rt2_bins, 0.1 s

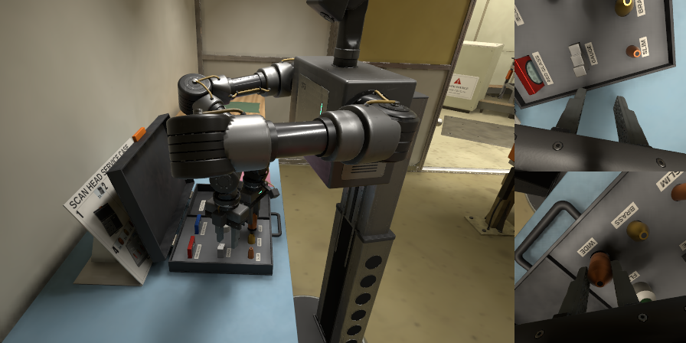R 279 -28 76, 0 0 -100, 68 74 0, 29. L 381 120 120, 0 0 -100, -74 68 0, 38. Base. Camera 458 786 697, -20 -86 -47, -98 21 3

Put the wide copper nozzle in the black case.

0 128 128 126 128 128 128 254 128 128 128 128 128 128 167 128 128 128
